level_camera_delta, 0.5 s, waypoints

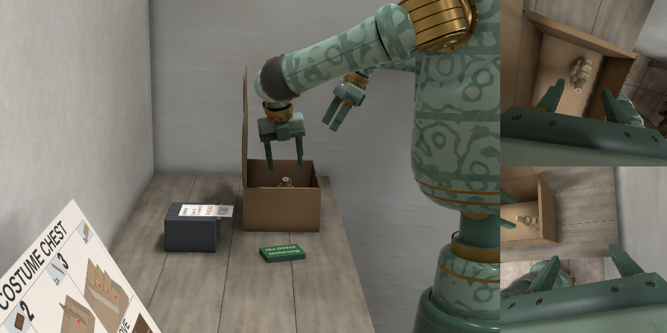R 223 384 1911, -48 88 -5, -12 0 99, 85. L 91 448 1721, 14 98 16, 99 -15 6, 64. Base. Camera 1345, 0 26 97, 100 0 0

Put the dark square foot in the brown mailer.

R500500500 L498461364503449518500
